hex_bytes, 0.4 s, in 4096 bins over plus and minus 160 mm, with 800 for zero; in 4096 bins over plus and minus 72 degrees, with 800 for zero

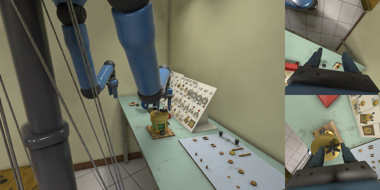R 115 376 936, 0 100 0, 100 0 -3, 54. L -227 364 1198, 2 99 14, -59 -10 80, 64. Base. Camera 527, -1 30 96, 100 3 0

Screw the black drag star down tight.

7FE8038037FE8006BC631800800800800800800510800800800
